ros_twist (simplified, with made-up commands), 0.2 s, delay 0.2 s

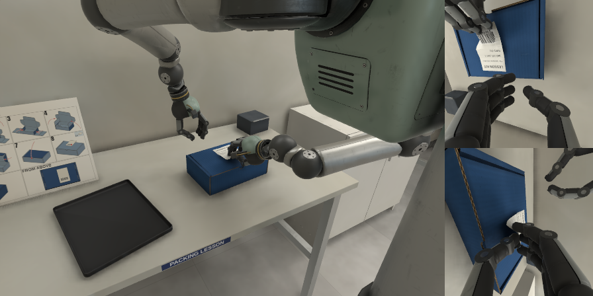R 494 -2 117, 88 7 -47, 47 3 88, 0, tips 0 -7 145, 23 -2 144, 0 7 148, -23 2 144. L 611 97 155, -2 -31 -95, 8 95 -31, 13, tips 0 16 145, 23 -15 146, 0 -14 146, -23 -14 146. Base. Camera -190 439 577, 76 -43 -48, -48 -88 2

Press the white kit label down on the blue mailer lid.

right_twist: {linear: {x: 0.000, y: 0.000, z: 0.000}, angular: {x: 0.00, y: 0.00, z: 0.00}}
right_gripper: {position: 0.003}
right_thumb: {thumb_x: 0.000, thumb_y: -0.021, thumb_z: 0.001}
right_index: {index_x: 0.000, index_y: 0.013, index_z: 0.000}
right_middle: {middle_x: 0.000, middle_y: 0.018, middle_z: 0.002}
right_ring: {ring_x: 0.000, ring_y: 0.018, ring_z: -0.001}
left_twist: {linear: {x: 0.000, y: 0.000, z: 0.000}, angular: {x: 0.00, y: 0.00, z: 0.00}}
left_gripper: {position: 0.013}
left_thumb: {thumb_x: 0.000, thumb_y: 0.000, thumb_z: 0.000}
left_index: {index_x: 0.000, index_y: 0.000, index_z: 0.000}
left_middle: {middle_x: 0.000, middle_y: 0.000, middle_z: 0.000}
left_ring: {ring_x: 0.000, ring_y: 0.000, ring_z: 0.000}
cmd_vel: {linear: {x: 0.000, y: 0.000}, angular: {z: 0.00}}
